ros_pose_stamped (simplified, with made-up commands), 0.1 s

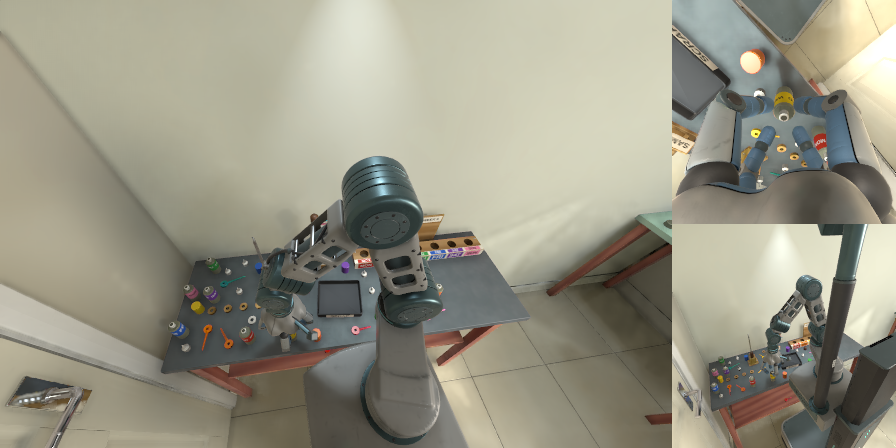R 288 224 89, 6 5 -100, 9 99 6, 43, tips 0 -31 157, 31 0 157, 0 31 157, -31 0 157. Base. Camera 17 145 789, 66 -16 -73, -23 -97 0
pose: {position: {x: 0.2876, y: 0.2238, z: 0.0891}, orientation: {x: 0.047, y: 0.998, z: 0.027, w: 0.031}}
gripper: {position: 0.0428}
thumb: {thumb_x: 0.0000, thumb_y: -0.0312, thumb_z: 0.1574}
index: {index_x: 0.0306, index_y: 0.0000, index_z: 0.1574}
middle: {middle_x: 0.0000, middle_y: 0.0306, middle_z: 0.1575}
ring: {ring_x: -0.0306, ring_y: 0.0000, ring_z: 0.1574}
base: {forward: 0.0000, left: 0.0000, turn_left: 0.000}

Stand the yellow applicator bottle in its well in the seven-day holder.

pose: {position: {x: 0.2874, y: 0.2229, z: 0.0660}, orientation: {x: 0.047, y: 0.998, z: 0.027, w: 0.031}}
gripper: {position: 0.0360}
thumb: {thumb_x: 0.0000, thumb_y: -0.0261, thumb_z: 0.1574}
index: {index_x: 0.0256, index_y: 0.0000, index_z: 0.1574}
middle: {middle_x: 0.0000, middle_y: 0.0256, middle_z: 0.1575}
ring: {ring_x: -0.0256, ring_y: 0.0000, ring_z: 0.1574}
